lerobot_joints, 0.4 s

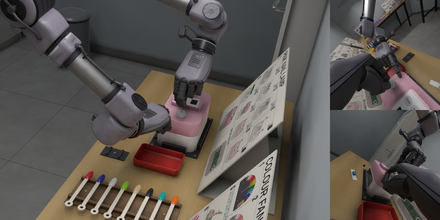R joints 20 -6 32 81 -55 -121, 429 13 74, 19 47 -86, 32 80 51, 0, tips 32 78 95, 26 110 121, 5 41 64, -11 37 59, -27 36 54. L joints 26 -10 53 28 -84 -99, 475 76 151, 0 0 -100, 17 99 0, 5, tips 15 -36 124, 21 -55 125, 5 -56 125, -11 -40 59, -27 -38 53. Torso joints 700. Base. Camera 679 -938 759, -20 82 -53, 95 30 10
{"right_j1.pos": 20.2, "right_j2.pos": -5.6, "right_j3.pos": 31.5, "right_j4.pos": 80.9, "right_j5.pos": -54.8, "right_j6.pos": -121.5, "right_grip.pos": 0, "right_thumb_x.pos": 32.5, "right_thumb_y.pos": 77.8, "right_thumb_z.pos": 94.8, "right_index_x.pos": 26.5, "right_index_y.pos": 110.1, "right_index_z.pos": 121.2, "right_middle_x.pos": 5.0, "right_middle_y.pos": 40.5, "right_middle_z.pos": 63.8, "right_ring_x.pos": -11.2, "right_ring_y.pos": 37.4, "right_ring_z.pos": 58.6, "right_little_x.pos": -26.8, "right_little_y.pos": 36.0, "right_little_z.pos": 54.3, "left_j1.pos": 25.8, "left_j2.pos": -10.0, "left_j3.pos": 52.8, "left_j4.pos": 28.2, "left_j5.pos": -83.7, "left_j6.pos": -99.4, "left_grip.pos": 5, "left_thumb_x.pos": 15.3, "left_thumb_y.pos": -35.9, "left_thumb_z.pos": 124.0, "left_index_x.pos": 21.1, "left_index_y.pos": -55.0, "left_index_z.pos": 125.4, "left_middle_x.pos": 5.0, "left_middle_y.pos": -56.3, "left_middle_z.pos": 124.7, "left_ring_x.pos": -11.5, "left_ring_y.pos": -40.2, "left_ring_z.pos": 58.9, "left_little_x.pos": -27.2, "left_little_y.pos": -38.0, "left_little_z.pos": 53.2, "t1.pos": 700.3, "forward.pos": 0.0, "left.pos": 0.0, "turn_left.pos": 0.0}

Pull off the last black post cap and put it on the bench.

{"right_j1.pos": 19.7, "right_j2.pos": -5.9, "right_j3.pos": 32.2, "right_j4.pos": 79.0, "right_j5.pos": -53.6, "right_j6.pos": -120.3, "right_grip.pos": 0, "right_thumb_x.pos": 32.4, "right_thumb_y.pos": 78.6, "right_thumb_z.pos": 94.7, "right_index_x.pos": 24.4, "right_index_y.pos": 91.7, "right_index_z.pos": 126.0, "right_middle_x.pos": 5.0, "right_middle_y.pos": 40.5, "right_middle_z.pos": 63.7, "right_ring_x.pos": -11.1, "right_ring_y.pos": 37.2, "right_ring_z.pos": 58.4, "right_little_x.pos": -26.7, "right_little_y.pos": 36.0, "right_little_z.pos": 54.2, "left_j1.pos": 25.4, "left_j2.pos": -10.1, "left_j3.pos": 54.6, "left_j4.pos": 28.0, "left_j5.pos": -85.0, "left_j6.pos": -98.7, "left_grip.pos": 0, "left_thumb_x.pos": 17.4, "left_thumb_y.pos": -54.3, "left_thumb_z.pos": 117.0, "left_index_x.pos": 20.1, "left_index_y.pos": -45.2, "left_index_z.pos": 121.5, "left_middle_x.pos": 5.0, "left_middle_y.pos": -46.7, "left_middle_z.pos": 120.1, "left_ring_x.pos": -11.6, "left_ring_y.pos": -42.1, "left_ring_z.pos": 56.1, "left_little_x.pos": -27.4, "left_little_y.pos": -39.6, "left_little_z.pos": 50.8, "t1.pos": 699.8, "forward.pos": 0.0, "left.pos": 0.1, "turn_left.pos": 0.0}
